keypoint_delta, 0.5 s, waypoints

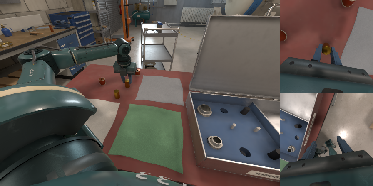R 413 246 -20, 16 98 9, 44 1 -90, 68. L -74 375 553, 2 99 17, 98 1 -18, 27. Base. Head 43 40. Camera 416, 0 64 77, 100 0 0

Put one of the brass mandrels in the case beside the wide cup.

R500500500 L510434489496500500505501499 B500500500 E500500
